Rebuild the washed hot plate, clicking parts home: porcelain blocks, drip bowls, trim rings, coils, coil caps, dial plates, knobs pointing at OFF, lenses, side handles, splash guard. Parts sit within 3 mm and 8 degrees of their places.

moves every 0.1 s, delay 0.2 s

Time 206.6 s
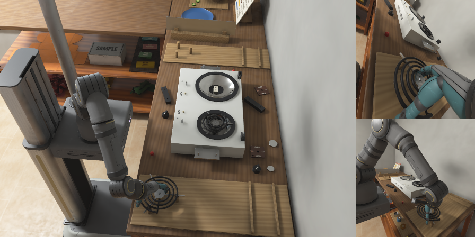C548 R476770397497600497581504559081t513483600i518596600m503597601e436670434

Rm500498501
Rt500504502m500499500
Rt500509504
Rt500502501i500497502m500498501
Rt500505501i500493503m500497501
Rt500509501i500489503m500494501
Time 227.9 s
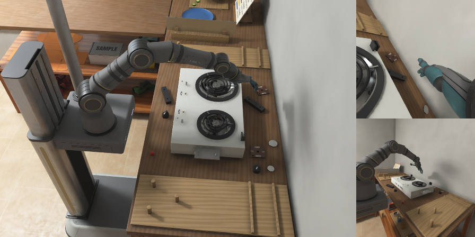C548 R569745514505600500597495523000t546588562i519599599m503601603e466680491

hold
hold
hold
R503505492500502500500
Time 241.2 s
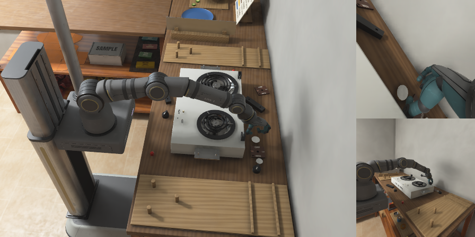C548 R585773475503599490600497507023t513515591i514563591m505537560e481708480

Rt499498500
R500504500
R500513500500499500500
R500520500
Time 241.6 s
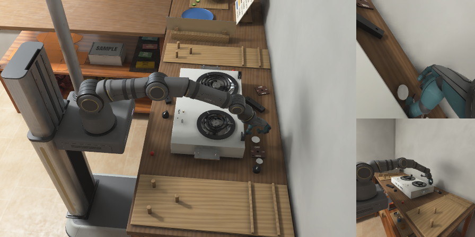C548 R585773475503599490600497507031t513510591i513569591m505537563e481708480

R500524499
R499523499
R499521500501500499500
R499516500
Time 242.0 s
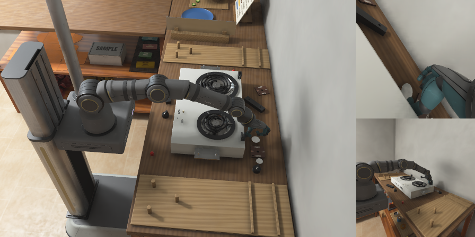C548 R585779475503599490600497507031t513510591i513569591m505537563e482713479

hold
R500505500500500500500
hold
hold
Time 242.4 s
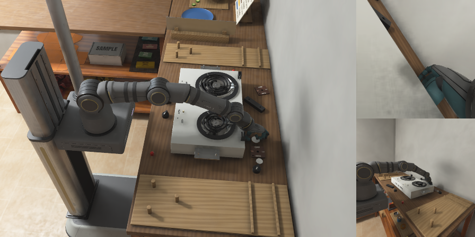C548 R585784475504599491600497507031t513510591i513569591m505537563e482714479

hold
Rt501500500
Rt501505500i500495500
hold
Ri500495500
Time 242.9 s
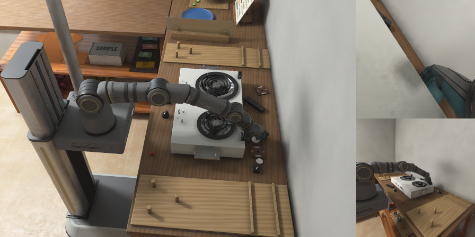C548 R585784475504599490600497507031t512510591i513569591m505537563e482715479

R500500499t501504500i501495500
Ri501495500
Rt501503500i501495500
Rt500501500i499500500
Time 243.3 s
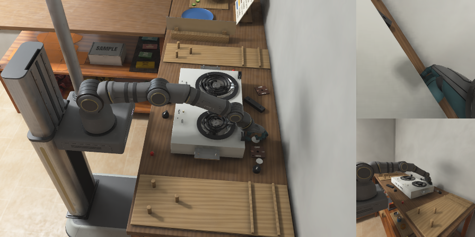C548 R585784475504599490600497507024t513514591i513564591m505537563e482715479

Ri500498499m500500499
Rt500505499i501494498m500500497
Rt500508498i501491496
R500497500i501492497m500500497
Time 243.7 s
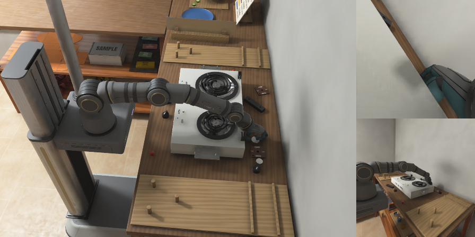C548 R585784475504599490600497507021t513515591i514561591m505537562e482715479

R500493500t501508498i501492498m500500497
R500487500
R500481500m500500497
R498471502
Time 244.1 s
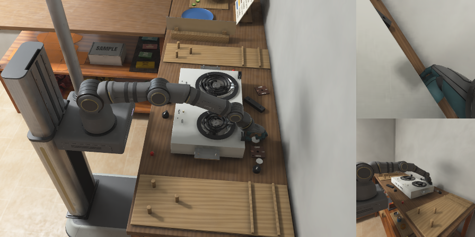C548 R585783475504599490600497507019t513517591i514560591m505537558e482714479

R496458505
R490448515500499500500i502491497m500500498e489455515
R482442528
R472445542500496500500
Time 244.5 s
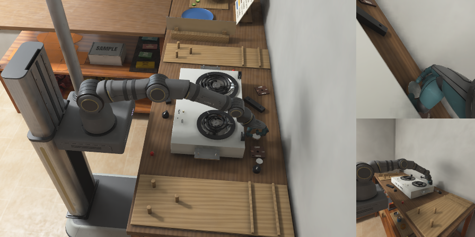C548 R584774476504599490600497508019t514517591i514560592m505537556e480705481

R464454554500492500500t500508497i501490496m500500498
R459467562500488500500
R456479568500487501500m500501498
R455488571500487501500
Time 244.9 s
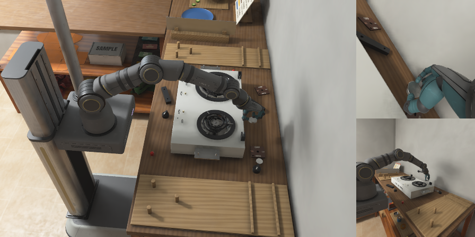C548 R578759487505599490599496511019t514517591i515560592m505537554e475691487

R454494572500488501500
R454497572500488501500
R454499571500488500500
R456500568500489500500
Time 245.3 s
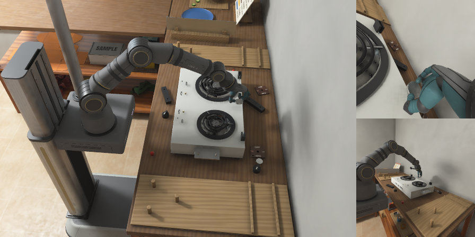C548 R564754509506599491597496525019t514517591i514560592m505538552e465679495

R459501563500490500500
R467503552500491501500
R476507537
R486509522
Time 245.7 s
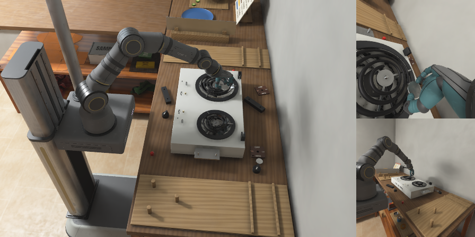C548 R549754533507599492593496537019t514517591i514560592m505538552e455673504

R493507511
R497504504501499500500
hold
hold
